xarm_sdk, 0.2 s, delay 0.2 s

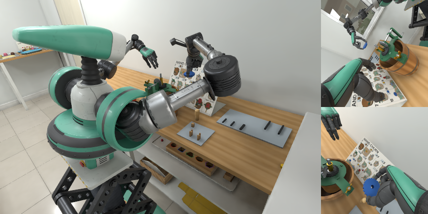R 582 -54 312, -6 16 -99, 93 36 0, 36, tips 15 11 124, 15 79 125, 6 45 63, -10 43 56, -22 42 51. L 628 285 278, 23 -29 -93, 27 94 -22, 76, tips 16 -1 124, 24 -93 126, 6 -92 125, -10 -40 66, -21 -39 60. Base. Camera -188 -598 669, 59 62 -52, 68 -73 -9
right.set_servo_cartesian([582.1, -54.4, 311.9, 179.8, -9.7, 110.9])
right.set_gripper_position(317)
right.move_thumb(14.9, 10.9, 124.4)
right.move_index(15.0, 79.0, 125.2)
right.move_middle(6.0, 44.5, 63.0)
right.move_ring(-10.1, 43.3, 55.7)
right.move_little(-21.8, 41.5, 51.2)
left.set_servo_cartesian([627.5, 284.6, 277.5, -166.4, 17.2, 168.2])
left.set_gripper_position(676)
left.move_thumb(15.5, -1.2, 124.5)
left.move_index(23.8, -92.5, 125.6)
left.move_middle(6.2, -92.4, 125.4)
left.move_ring(-10.0, -40.2, 65.8)
left.move_little(-21.2, -38.8, 60.0)
base.move(0.0, 0.0, 0.0)

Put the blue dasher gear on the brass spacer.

right.set_servo_cartesian([553.2, 57.8, 345.5, 179.9, -9.9, 123.5])
right.set_gripper_position(180)
right.move_thumb(15.8, 23.7, 123.5)
right.move_index(16.0, 67.3, 123.6)
right.move_middle(6.0, 44.5, 62.9)
right.move_ring(-10.2, 43.6, 55.5)
right.move_little(-21.1, 40.7, 52.1)
left.set_servo_cartesian([627.5, 284.7, 277.5, -166.4, 17.2, 168.2])
left.set_gripper_position(674)
left.move_thumb(15.5, -1.4, 124.5)
left.move_middle(6.2, -92.7, 125.4)
left.move_ring(-10.1, -40.2, 66.0)
left.move_little(-20.9, -38.7, 59.9)
base.move(-0.2, -0.1, 0.0)
